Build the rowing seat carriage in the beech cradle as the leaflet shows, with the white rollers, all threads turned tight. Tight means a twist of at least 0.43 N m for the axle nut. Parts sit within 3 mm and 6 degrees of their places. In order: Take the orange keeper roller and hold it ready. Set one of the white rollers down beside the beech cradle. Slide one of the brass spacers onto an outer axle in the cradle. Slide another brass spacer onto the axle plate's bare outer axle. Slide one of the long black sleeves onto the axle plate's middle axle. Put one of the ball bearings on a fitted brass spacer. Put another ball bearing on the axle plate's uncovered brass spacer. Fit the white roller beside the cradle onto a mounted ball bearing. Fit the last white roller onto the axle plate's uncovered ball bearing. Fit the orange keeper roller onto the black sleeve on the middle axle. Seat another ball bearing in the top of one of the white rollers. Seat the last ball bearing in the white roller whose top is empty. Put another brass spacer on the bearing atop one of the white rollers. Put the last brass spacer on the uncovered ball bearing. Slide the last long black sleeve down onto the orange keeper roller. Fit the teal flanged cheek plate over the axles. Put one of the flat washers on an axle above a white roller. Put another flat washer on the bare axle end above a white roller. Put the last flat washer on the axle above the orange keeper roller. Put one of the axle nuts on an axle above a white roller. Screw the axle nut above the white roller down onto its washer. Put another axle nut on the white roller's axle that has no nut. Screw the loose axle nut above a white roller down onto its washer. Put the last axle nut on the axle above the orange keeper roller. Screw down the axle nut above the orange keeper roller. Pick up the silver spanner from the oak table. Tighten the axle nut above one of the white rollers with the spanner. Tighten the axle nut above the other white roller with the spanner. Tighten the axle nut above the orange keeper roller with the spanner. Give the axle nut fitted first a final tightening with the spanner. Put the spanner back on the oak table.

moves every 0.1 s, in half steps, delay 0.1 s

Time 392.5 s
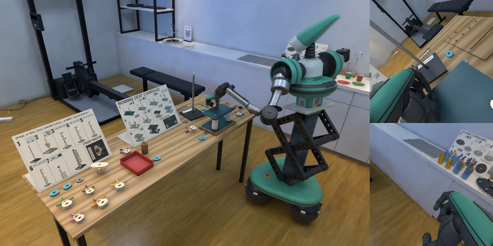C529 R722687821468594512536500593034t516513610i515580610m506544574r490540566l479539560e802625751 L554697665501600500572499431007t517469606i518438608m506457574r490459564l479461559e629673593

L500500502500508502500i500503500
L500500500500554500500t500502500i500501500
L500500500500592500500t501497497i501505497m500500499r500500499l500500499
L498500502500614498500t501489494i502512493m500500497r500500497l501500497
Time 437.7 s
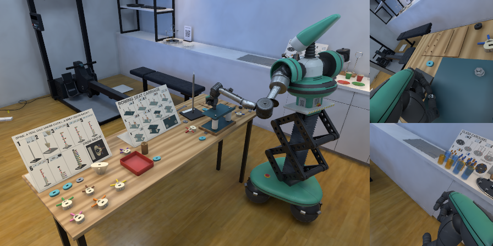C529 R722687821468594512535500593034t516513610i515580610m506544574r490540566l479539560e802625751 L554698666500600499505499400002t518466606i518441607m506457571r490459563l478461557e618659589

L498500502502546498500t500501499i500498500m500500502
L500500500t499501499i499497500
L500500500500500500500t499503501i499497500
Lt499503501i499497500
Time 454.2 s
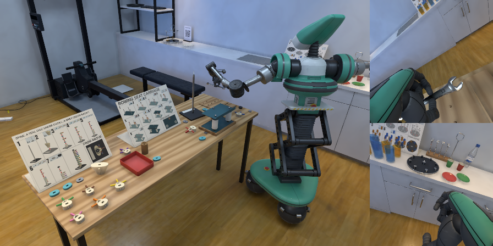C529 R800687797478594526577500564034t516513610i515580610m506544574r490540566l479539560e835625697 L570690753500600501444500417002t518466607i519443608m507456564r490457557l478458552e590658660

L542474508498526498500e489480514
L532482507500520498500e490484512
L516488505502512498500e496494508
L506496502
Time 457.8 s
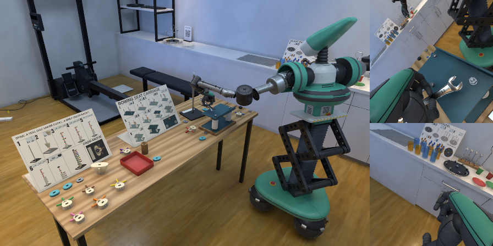C529 R758687786471594518553500585034t516513610i515580610m506544574r490540566l479539560e822625701 L543690658498600505414501449002t518466607i519444608m507455563r490457556l478459551e590644601

L498522496
hold
hold
hold
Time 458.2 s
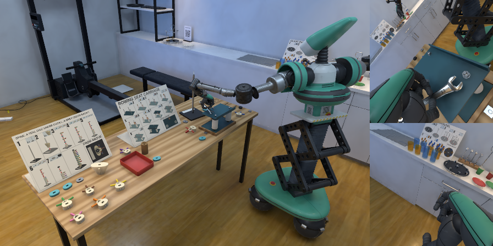C529 R758687786471594518553500585034t516513610i515580610m506544574r490540566l479539560e822625701 L543694657497600504413500451002t518466607i519444607m507455563r490457556l478459551e589642602

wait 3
L500498498
hold
Lt501491495i501504499
hold
L502500500
L504502500496498506500
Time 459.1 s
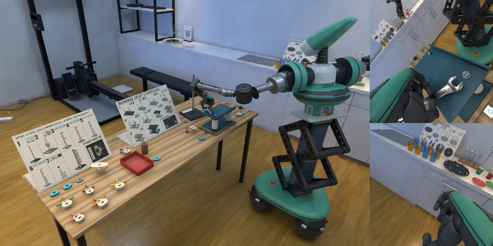C529 R758687786471594518553500585034t516513610i515580610m506544574r490540566l479539560e822625701 L543694656497600504413500451002t518466607i519444608m507455563r490457556l478459551e589642601

L506506500491496520500
L508510498485494533500
L508510498483492537500
L508510498485492531500
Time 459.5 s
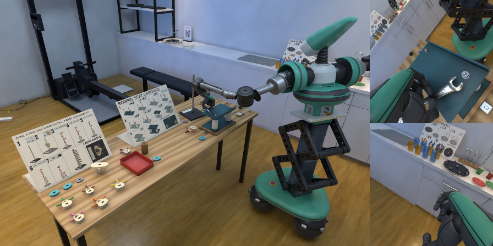C529 R758687786471594518553500585034t516513610i515580610m506544574r490540566l479539560e822625701 L543695656482598496416482449002t518466607i519444608m507455563r490457556l478459551e593648595

L506514500491496520500
L502516500496498510500
L500510500498500504500
hold
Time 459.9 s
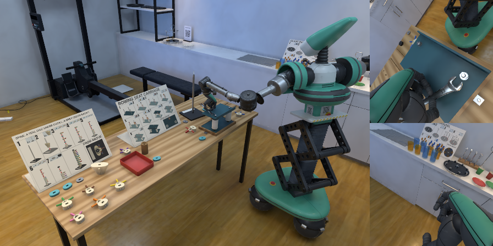C529 R758687786471594518553500585034t516513610i515580610m506544574r490540566l479539560e822625701 L544697656469595490421469448001t518466607i519444608m507455563r490457556l478459551e595649593

hold
hold
L498500496500498500500
L498494496502496502500
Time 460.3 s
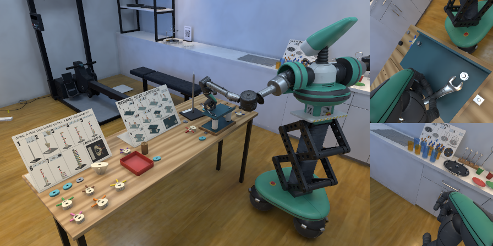C529 R758687786471594518553500585034t516513610i515580610m506544574r490540566l479539560e822625701 L544697656469595490420468448001t518466607i519444608m507455563r490457556l478459551e595649593

L502492494
L506492494
L508494492
L506496492
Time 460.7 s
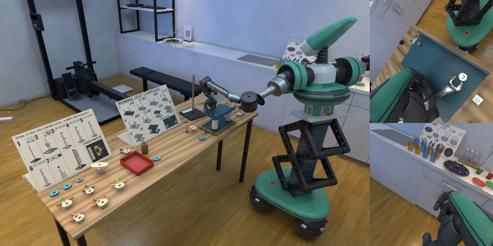C529 R757687786471594518553500585034t516513610i515580610m506544574r490540566l479539560e822625701 L544696655468594490422468447001t518466607i519444608m507455563r490457556l478459551e596651592

L506498492
L506500492
L504500494
hold
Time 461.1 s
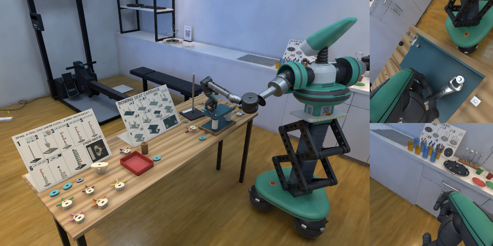C529 R757687786471594518553500585034t516513610i515580610m506544574r490540566l479539560e822625701 L545696653468594490422468447001t518466607i519444608m507455563r490457556l478459551e598652590

hold
hold
L504498496
L508500494
L508502494
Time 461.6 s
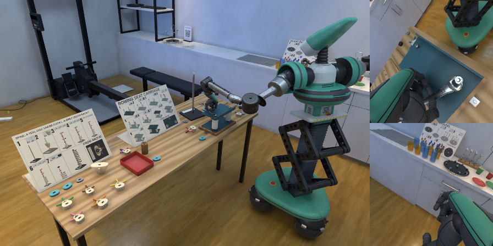C529 R758687786471594518553500585034t516513610i515580610m506544574r490540566l479539560e822625701 L546696653468594490422468447001t518466607i519444608m507455563r490457556l478459551e598652590

L506504494t501493496i500504499
L504502496t500498499i500501500
Lt500501500i500499500
hold
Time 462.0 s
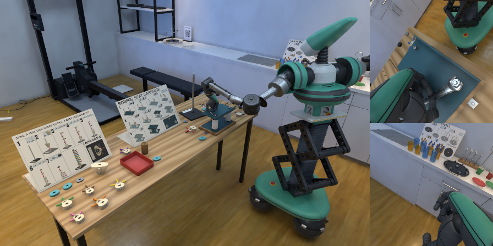C529 R758687786471594518553500585034t516513610i515580610m506544574r490540566l479539560e822625701 L547697651468594490422468447002t518466607i519443609m507455563r490457556l478459551e599653589

Lt500502500i500498500
Lt500506501i499493499m500501503r500502502l500501502
Lt500505499i499493499m500502507r500502504l500501503
Lt500502499m500502508r500502507l501503504
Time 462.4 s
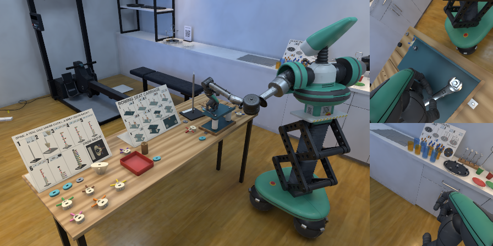C529 R758687786471594518553500585034t516513610i515580610m506544574r490540566l479539560e822625701 L547697651468594490422468447007t518470608i518439608m507456564r490458557l478459552e599653589

Lm500501507l501501505
Lm500500505
L500500500502500498500r500500502l500500503
L498502504504502488500r500500502
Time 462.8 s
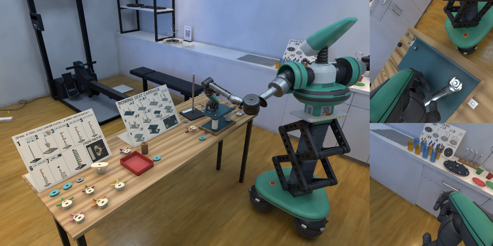C529 R758687786471594518553500585034t516513610i515580610m506544574r490540566l479539560e822625701 L547697651468594490422468447009t518471606i518436608m507457572r490459563l478461557e599653589

L494506508507504478500r500500502l500500502
L492508510509508472500
L492508508509508470500r500501501
L492506508509508470500l501500501
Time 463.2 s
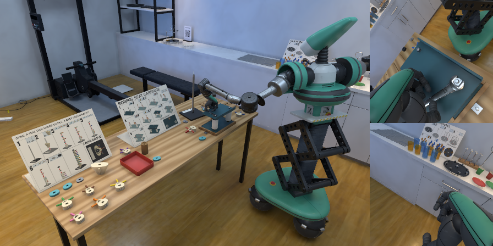C529 R758687786471594518553500585034t516513610i515580610m506544574r490540566l479539560e822625701 L547698653481598495417481448009t518470606i518436608m507457574r490459565l478461559e596651593

L492506508507506472500m500500501e469460541
L494504506505504482500
Li499499501
hold
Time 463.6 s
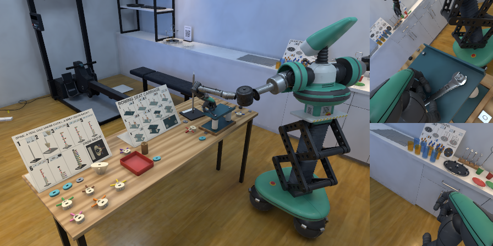C529 R758687786471594518553500585034t516513610i515580610m506544574r490540566l479539560e822625701 L546699655500600501413500452009t518470606i518436607m507457574r490460566l479461560e590645601

hold
hold
hold
L502502500498506500500
L506502502498512500500
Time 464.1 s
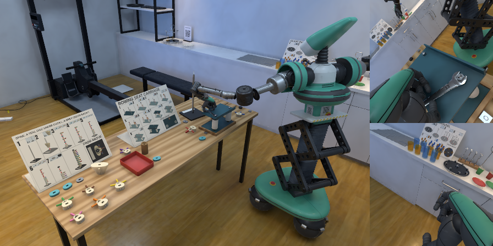C529 R758687786471594518553500585034t516513610i515580610m506544574r490540566l479539560e822625701 L546699655500600501412500452009t518470606i518436607m507457574r490460566l479461560e590644601

L508502504498514500500
L510502506498516500500
L510502506500516500500
L510502504500516500500
